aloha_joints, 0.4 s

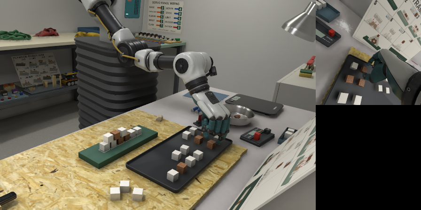R joints 48 -5 55 -5 -62 3, 693 -187 51, 0 -1 -100, 100 0 0, 15, tips 15 26 125, 15 68 126, 7 44 74, -10 40 66, -21 39 59. Torso joints 297. Base. Camera 1059 -803 399, -65 67 -35, 70 71 6
[0.843, -0.081, 0.951, -0.095, -1.077, 0.048, 0.15, 0.015, 0.026, 0.125, 0.015, 0.068, 0.126, 0.007, 0.044, 0.074, -0.010, 0.040, 0.066, -0.021, 0.039, 0.059, 0.297, 0.000, 0.000, 0.000]

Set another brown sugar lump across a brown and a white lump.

[0.841, -0.078, 0.905, -0.087, -1.027, 0.041, 0.15, 0.015, 0.027, 0.124, 0.015, 0.067, 0.126, 0.006, 0.043, 0.074, -0.010, 0.040, 0.066, -0.021, 0.039, 0.059, 0.297, 0.000, 0.000, 0.000]
